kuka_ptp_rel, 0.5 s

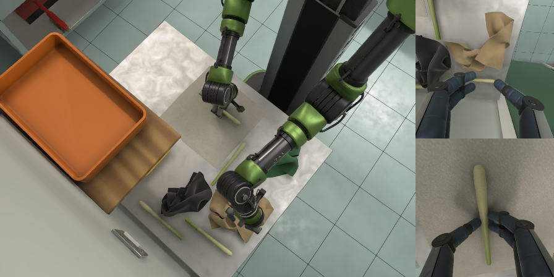R joints -26 -6 78 14 -102 25, 319 -83 839, 12 0 -99, 99 1 12, 10, tips 0 -14 144, 12 13 146, -12 13 146. L joints -7 19 70 -40 -89 -78, 604 233 977, 13 0 -99, -3 100 -1, 31, tips 0 25 146, 12 -23 147, -12 -23 147. Torso joints 845. Base. Camera 729 210 2141, -21 -19 -96, -66 75 0

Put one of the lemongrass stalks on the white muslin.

R: PTP_REL {A1 0.14, A2 0.03, A3 -0.10, A4 -0.07, A5 0.03, A6 -0.15}
R: GRIP(0.0)
L: PTP_REL {A1 -1.93, A2 -2.98, A3 3.16, A4 -0.85, A5 10.98, A6 -13.35}
L: GRIP(30.7)
